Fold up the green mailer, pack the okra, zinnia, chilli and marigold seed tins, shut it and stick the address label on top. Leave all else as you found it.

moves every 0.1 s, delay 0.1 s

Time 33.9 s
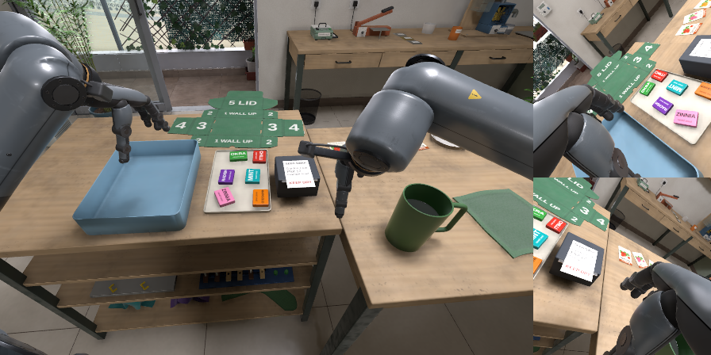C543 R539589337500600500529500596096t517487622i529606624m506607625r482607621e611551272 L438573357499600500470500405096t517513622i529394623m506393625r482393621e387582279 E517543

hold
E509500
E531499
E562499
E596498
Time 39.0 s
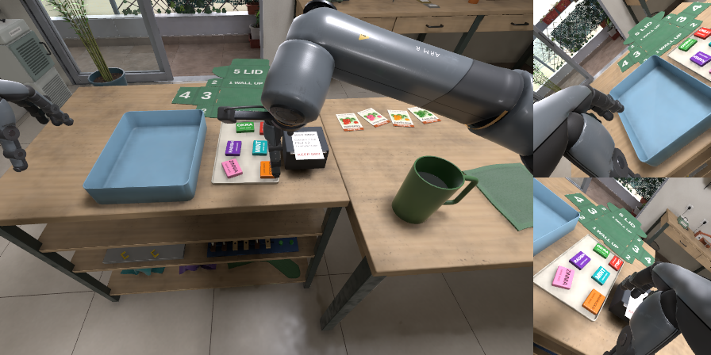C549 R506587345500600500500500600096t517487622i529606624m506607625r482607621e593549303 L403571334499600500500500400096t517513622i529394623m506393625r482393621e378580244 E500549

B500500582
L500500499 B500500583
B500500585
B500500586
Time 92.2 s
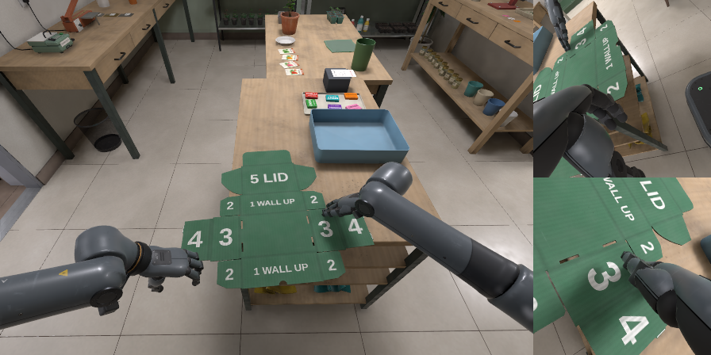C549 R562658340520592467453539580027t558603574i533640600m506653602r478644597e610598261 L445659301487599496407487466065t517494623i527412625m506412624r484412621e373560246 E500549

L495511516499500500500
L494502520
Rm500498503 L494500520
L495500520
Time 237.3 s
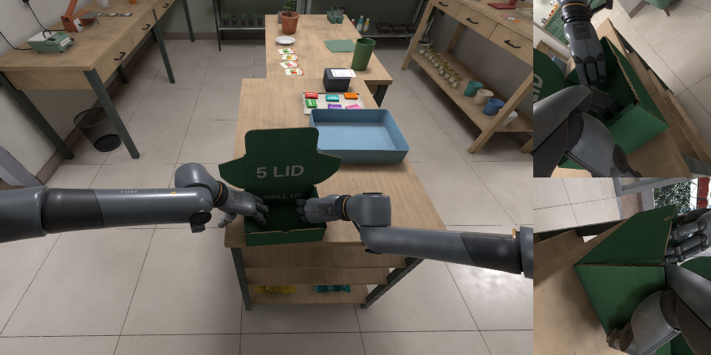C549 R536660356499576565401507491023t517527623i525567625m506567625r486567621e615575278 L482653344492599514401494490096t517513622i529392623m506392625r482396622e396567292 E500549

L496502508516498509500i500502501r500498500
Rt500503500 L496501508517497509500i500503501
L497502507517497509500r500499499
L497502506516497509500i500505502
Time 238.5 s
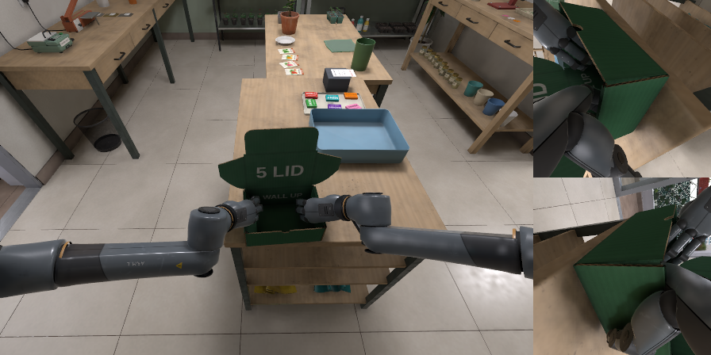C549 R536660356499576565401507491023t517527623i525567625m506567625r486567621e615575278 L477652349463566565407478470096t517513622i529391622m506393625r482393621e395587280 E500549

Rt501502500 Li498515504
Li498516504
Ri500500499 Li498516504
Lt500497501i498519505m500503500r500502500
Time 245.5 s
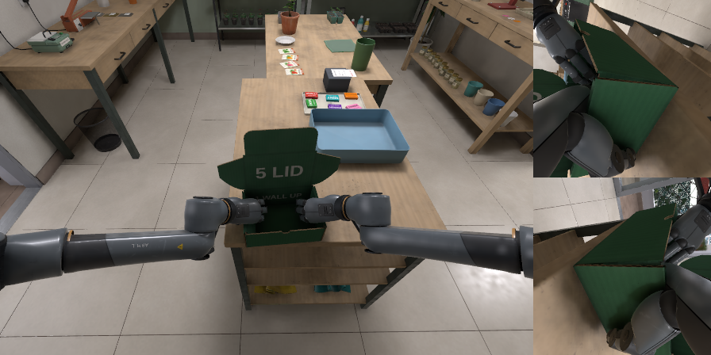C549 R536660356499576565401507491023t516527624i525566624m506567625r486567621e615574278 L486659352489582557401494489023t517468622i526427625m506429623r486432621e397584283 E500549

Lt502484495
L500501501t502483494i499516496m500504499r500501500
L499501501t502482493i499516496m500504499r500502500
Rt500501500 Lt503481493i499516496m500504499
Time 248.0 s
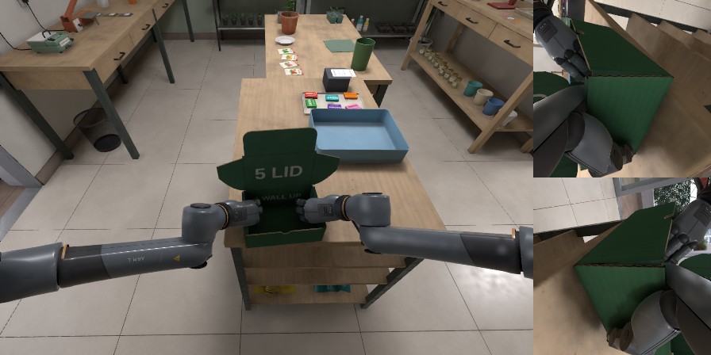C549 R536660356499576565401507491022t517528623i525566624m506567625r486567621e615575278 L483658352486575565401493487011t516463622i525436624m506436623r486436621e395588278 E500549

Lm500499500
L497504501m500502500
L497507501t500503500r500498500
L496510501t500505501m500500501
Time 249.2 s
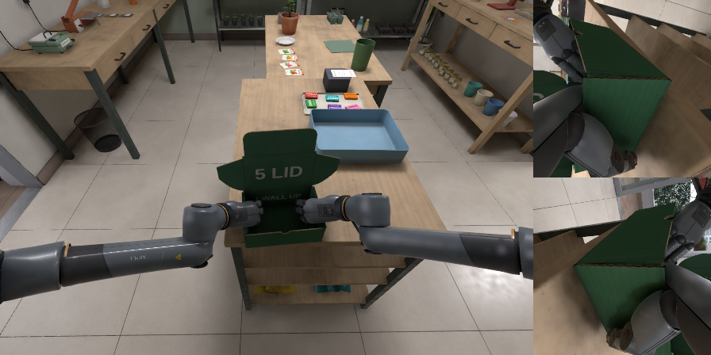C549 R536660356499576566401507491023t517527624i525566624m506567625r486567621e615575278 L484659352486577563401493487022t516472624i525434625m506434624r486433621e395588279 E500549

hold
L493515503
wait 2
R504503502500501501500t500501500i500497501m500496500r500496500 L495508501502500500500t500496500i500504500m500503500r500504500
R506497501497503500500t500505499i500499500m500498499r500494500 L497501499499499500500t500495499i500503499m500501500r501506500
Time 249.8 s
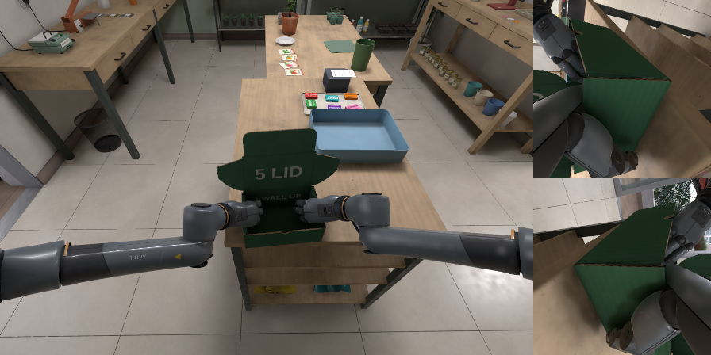C549 R536660356499576565401507491023t517527624i525566624m506567625r486567621e614575278 L484659352486577562401493487023t517473624i525434625m506434624r486433621e395588280 E500549

R506492501495503500500t501511497i500497499m500497498 L499495498498499500500t500498500i500503500m500502500r500502500
R504489499495503500500t501519495i499492497m500495498r500496500 L501490496498500499500t500496500i500505500m500505500r500504500
R503491498497502500500t502520493i499490497m500494498 L501491496499500499500r500503500
Rt501514495 L500496498500500500500t500496500
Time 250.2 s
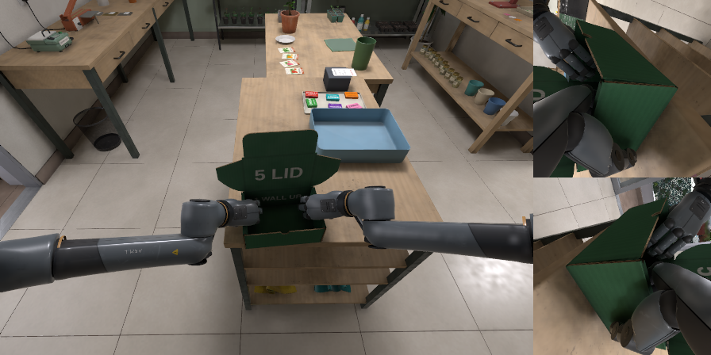C549 R538656354503581559400507496007t518539621i525561623m506562623r486561621e615568279 L484657349486581557401493486014t517469624i525438625m506438625r486438621e394584280 E500549

Rm500496499r500495498 L500499500t500494498i500504498m500501499r500505500
Ri499492498m500495499 Lt501489496i499507497m500502498
Lt501485494i499510496m500504498r500503499
Rt502512496i499491497 Lt502484494i499510496m500504498r500505498
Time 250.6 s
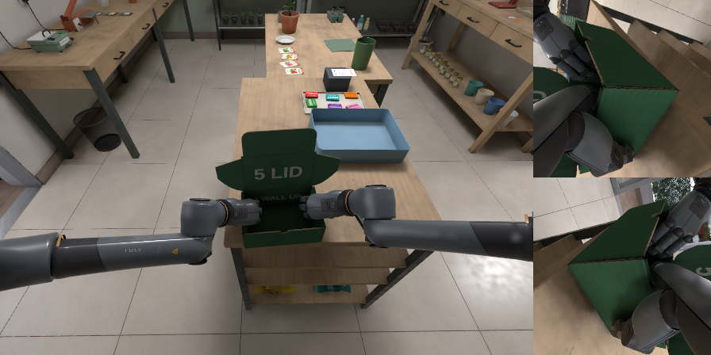C549 R538656354503581559400507495005t517540621i525561624m506561624r486561621e615567279 L484656349486581557401493486006t517463622i525441624m506440624r486441622e394584280 E500549

Rm500495498 Li499511497m500505499
Lr500504498
hold
Lt502484494i499511496m500505498
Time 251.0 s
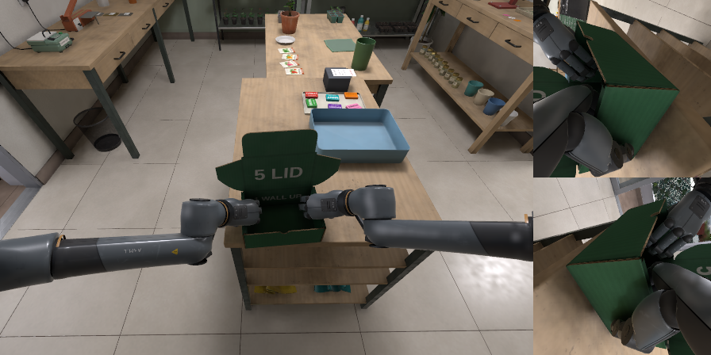C549 R538656354503581559400507495005t517539622i525561624m506561624r486561621e615567279 L484656349486581557401493486005t517463622i525442625m506441624r486442621e394584280 E500549

R501499500 L499499500r500503499
R500490500 L500490500
R500480501 L500479501
R500472501 L500471501
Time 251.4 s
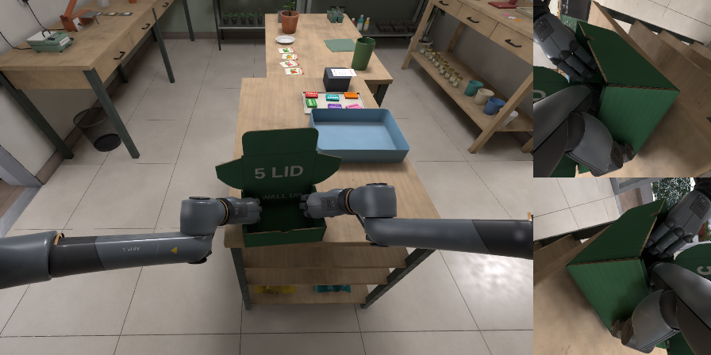C549 R538653355503581559400507495005t517539622i525560623m506561624r486561621e616565279 L484653349486581557401493486005t517463622i525442624m506441624r486442621e394583280 E500549

R500468500 L500468499
R497467497 L497467498
R493468494 L492468497499501500500
R482471485500504500500 L482471493500504500500
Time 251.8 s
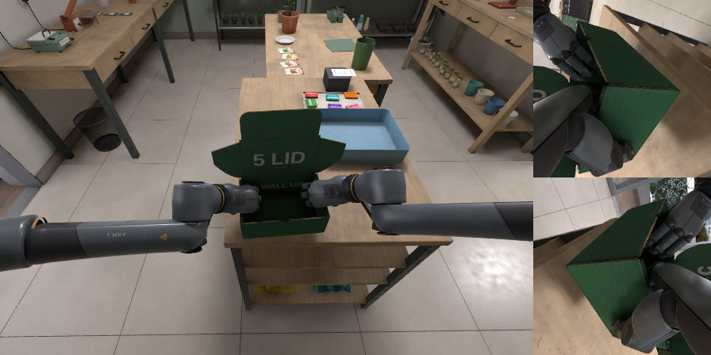C549 R537640354503581559400507496005t517539622i525560623m506561624r486560621e617554280 L483640349486581557401493486005t517463622i525442624m506441624r486442621e390574282 E500549

R471475476500507500500 L471475488500507500500
R464478469500509500500 L464479484500509500500
R464480469500509500500 L463481485500508500500
R476488480 L476488491500505500500
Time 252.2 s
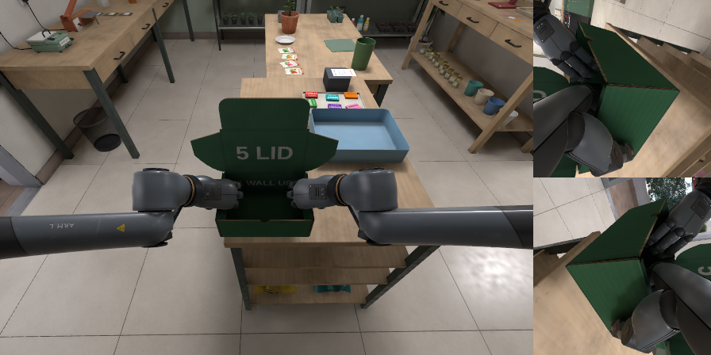C549 R523629342510581558401507507005t518539622i525560623m506561624r486560621e618556279 L469628343493581559400493498005t517463622i525442624m506441624r486442621e380554271 E500549

R492496494 L492496497
hold
Rt502514495m500495499r500498499
hold
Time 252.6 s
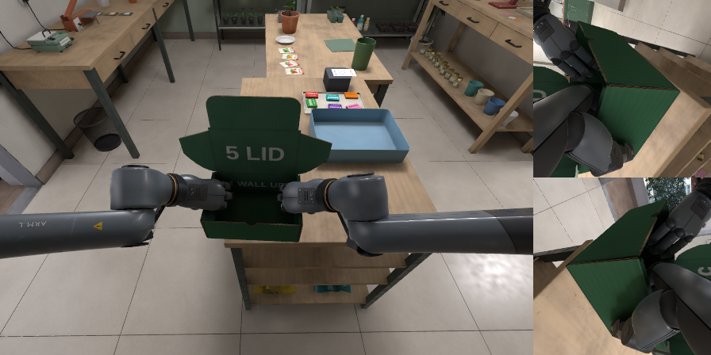C549 R521628340511581558401507508005t518539622i525560623m506561624r486560621e617557279 L467627342494581559400493499005t517463622i524442624m506441624r486442621e379552268 E500549

hold
R500499498 L498500499
R500499498i499491497m500494497 L498500499
L499500499
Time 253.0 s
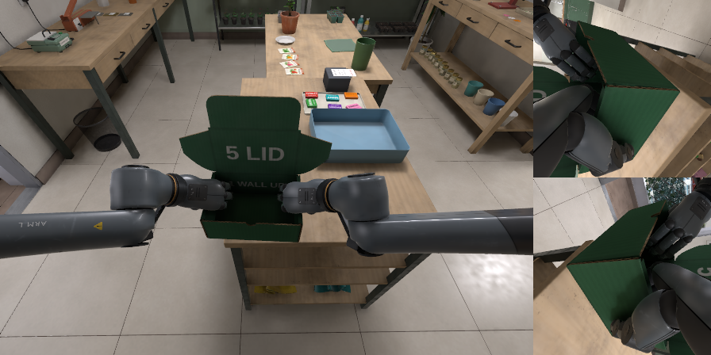C549 R521627340511581558401507508005t518539622i525560624m506561624r486560621e617557279 L467627341494581559400493499005t517463622i525442624m506441624r486442621e379551268 E500549

R500500499500501500500 L499500499
hold
hold
hold
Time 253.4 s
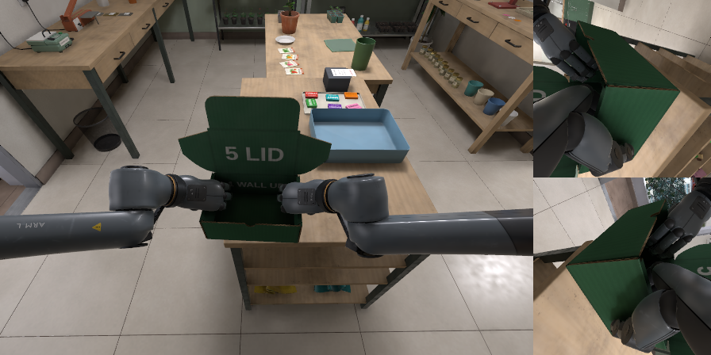C549 R521627340511581558401507509005t518539622i525560624m506561624r486561621e617557279 L467627341494581559400493499005t517463622i525442624m506441624r486442621e379551268 E500549

B500500497
R501500500 B501500491
B502500483
B503500475
L501500501 B503500469
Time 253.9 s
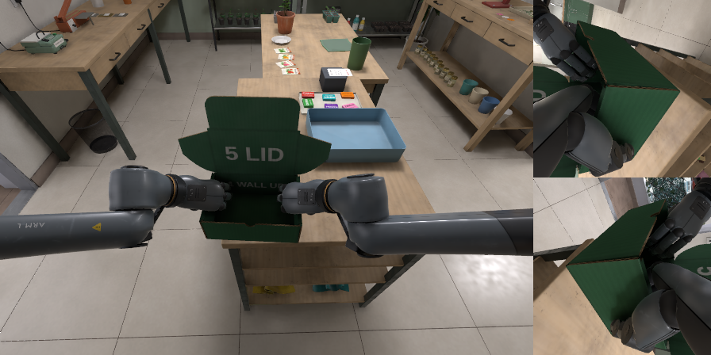C549 R521627340511581558401507509005t518539622i525560624m506561624r486561621e618557279 L467627341494581559400493499005t517463622i525442624m506441624r486442621e379551268 E500549

B504500464
R502500500 B504500459
B505500453
B506500448
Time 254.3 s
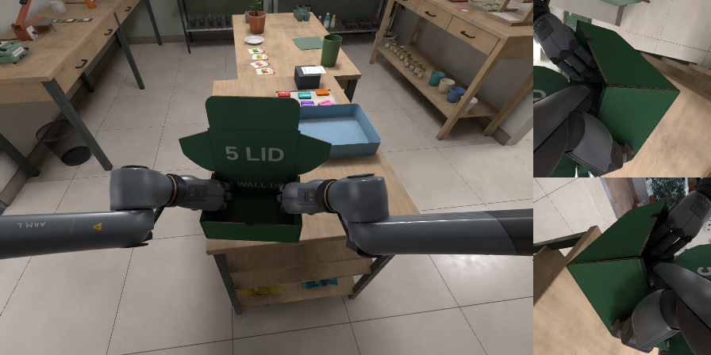C549 R521627340511581558401507509005t518539622i525560624m506561624r486561621e617557279 L467627341494581559400493499005t517463622i525442624m506441624r486442621e379551268 E500549

B506500443
Li499512495 B506500438
B507500434
R502499499m500493497r500499500 L500499499500500501500 B508499429
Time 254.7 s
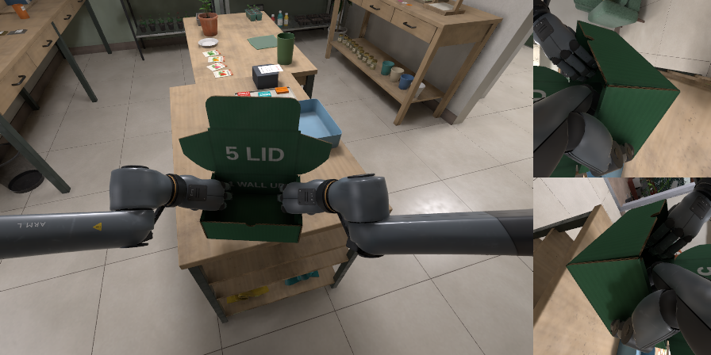C549 R521627340511581558401507509005t518539622i525561624m506561624r486561621e619557276 L467627341494581559400493499005t517463622i524442624m506441624r486442621e380551272 E500549

R502500500 L501500500 B508499426
B508499423
L500500500500500500500 B509499420
B509499417
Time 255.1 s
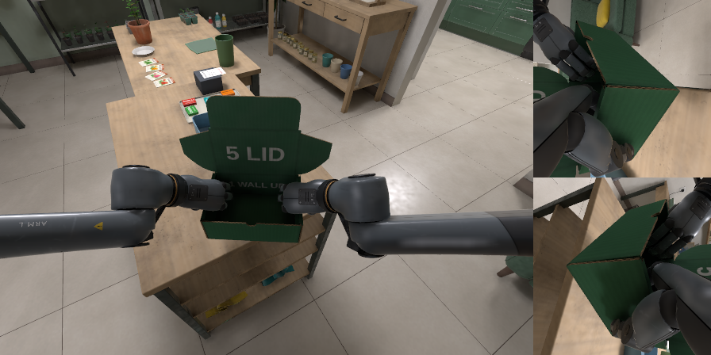C549 R521627340511581558401507509005t518539622i525561624m506561624r486561621e618557279 L467627341493581558400492500005t517463622i524442624m506441624r486442621e379552269 E500549

B509499416
B509499415
B509499414
B509499412
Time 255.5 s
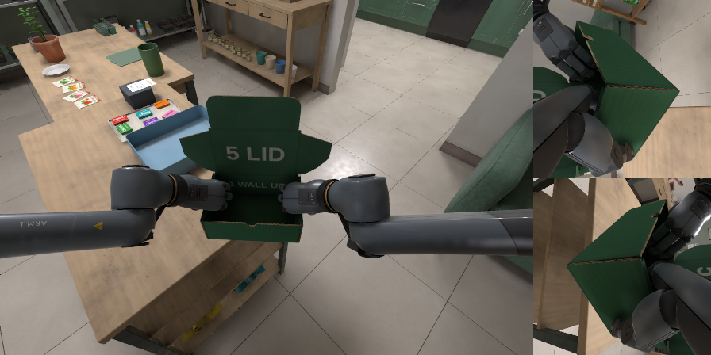C549 R521627340511581558401507509005t518539622i525561624m506561624r486561621e620557275 L467627341494581558400492500005t517463622i524442624m506441624r486442621e381551273 E500549

B509499413
B509499415
B509499415
B509499417
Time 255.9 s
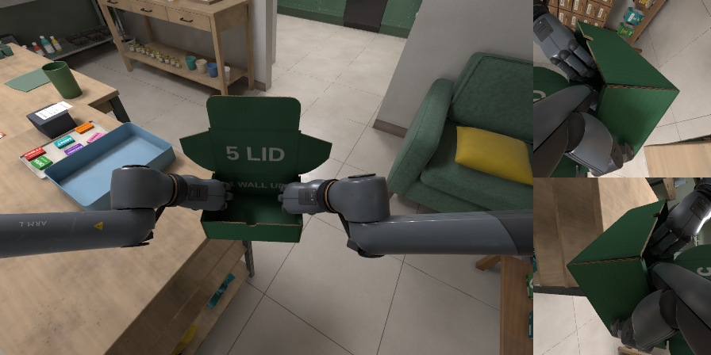C549 R521627340511581558401507509005t518539622i525561624m506561624r486561621e618557279 L467627341494581558400492500005t517463622i524442624m506441624r486442621e379551269 E500549

B509499418
B509499422
B508499425
B507499429
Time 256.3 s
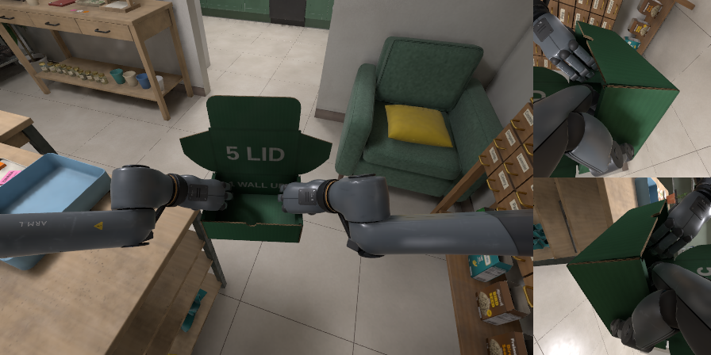C549 R521627340511581558401507509005t518539622i525561624m506561624r486561621e619557276 L467627341494581558400492500005t517463622i524442624m506441624r486442621e380551272 E500549

B507499432
L499499499 B507499436
B506499440
B506499447
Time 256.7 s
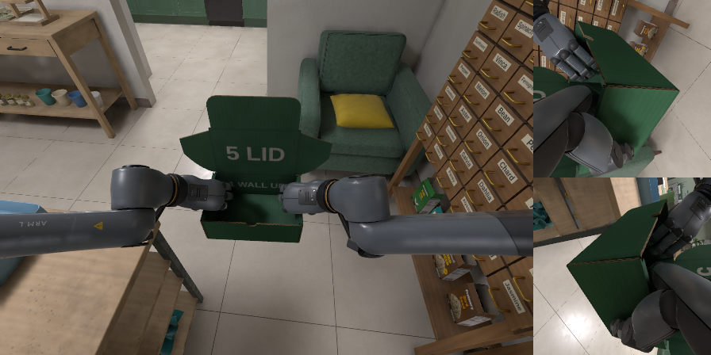C549 R521627340511581558401507509005t518539622i525561624m506561624r486561621e618557279 L467627341494581558400492500005t517463622i525442624m506441624r486442621e379551269 E500549

B505499452
B505499457
B504499462
L498500500 B503499468
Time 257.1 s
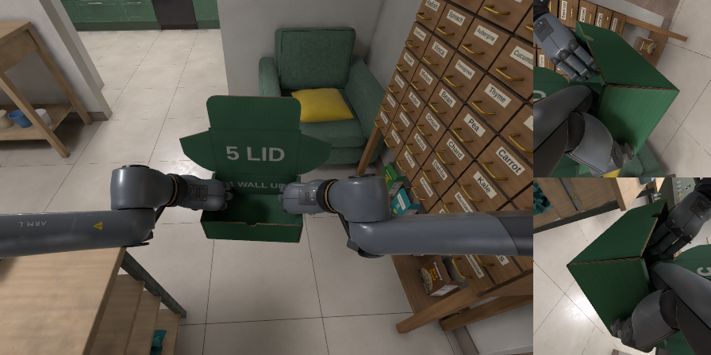C549 R521627340511581558401507509005t518539622i525561624m506561624r486561621e617557279 L467627341494581558400492500005t517463622i525442624m506441624r486442621e379551269 E500549

R499500500 L498500500 B502499474
B502499480
B501500487
B500500494
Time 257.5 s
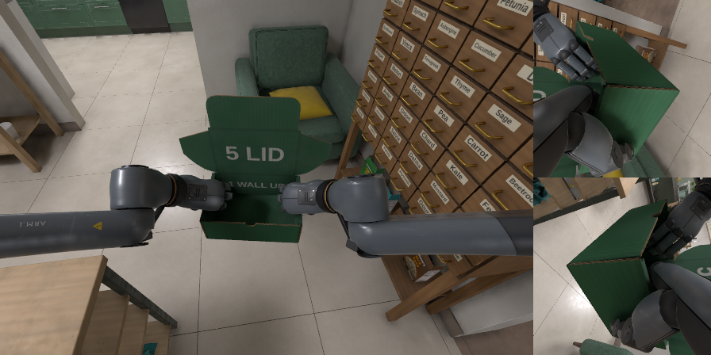C549 R521627340511581558401507509005t518539622i525561624m506561624r486561621e617557279 L467627341494581558400492500005t517463622i525442624m506441624r486442621e379551269 E500549

B501500499
L498499499 B504500502
B509500506
B513500510
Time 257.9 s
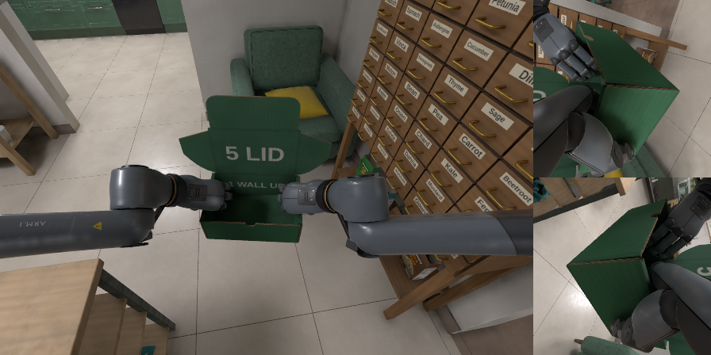C549 R521627340511581558401507509005t518540622i525561624m506561624r486561621e617558280 L467627341494581558400492500005t517463622i525442624m506441624r486442621e379551269 E500549

B517500514
B522500517
B526500520
R500500501 L499501501500499500500 B530500524
